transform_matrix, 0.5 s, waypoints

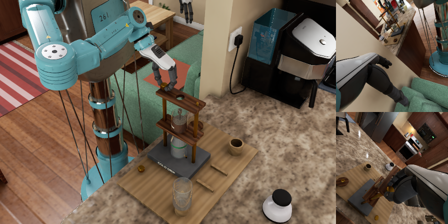R 406 -165 329, 0 0 -100, 98 -18 0, 17, tips 16 32 124, 21 63 125, 4 64 125. L 200 510 244, 0 0 -100, -64 77 0, 96, tips 15 12 123, 21 -106 124, 4 -106 125. Base. Camera 772 -912 938, -32 68 -66, 91 42 -1
right matrix: 0.175 0.984 0.000 0.406 0.984 -0.175 -0.001 -0.165 -0.001 0.000 -1.000 0.329; gripper: 0.017; thumb: 0.016 0.032 0.124; index: 0.021 0.063 0.125; middle: 0.004 0.064 0.125
left matrix: -0.766 -0.642 -0.002 0.200 -0.642 0.766 0.001 0.510 0.001 0.002 -1.000 0.244; gripper: 0.096; thumb: 0.015 0.012 0.123; index: 0.021 -0.106 0.124; middle: 0.004 -0.106 0.125
base: 0.000 0.000 0.000

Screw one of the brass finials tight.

right matrix: -0.260 0.966 0.001 0.404 0.966 0.260 -0.003 -0.166 -0.003 0.001 -1.000 0.328; gripper: 0.022; thumb: 0.015 0.029 0.124; index: 0.021 0.066 0.125; middle: 0.004 0.067 0.125
left matrix: -0.767 -0.642 -0.002 0.200 -0.642 0.767 0.001 0.510 0.001 0.002 -1.000 0.244
